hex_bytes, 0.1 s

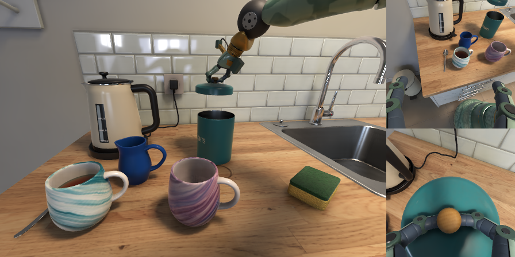R 59 31 469, -38 76 53, 81 0 59, 10, tips 0 -12 84, 0 9 84. L -285 -59 2, 17 60 78, 98 1 -21, 83, tips 0 50 96, 0 -49 97. Camera 243, 0 34 94, 100 0 0

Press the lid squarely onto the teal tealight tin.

75B7BA81E7E381081BFF0800800800800800800800800800800800800000800800800800800800
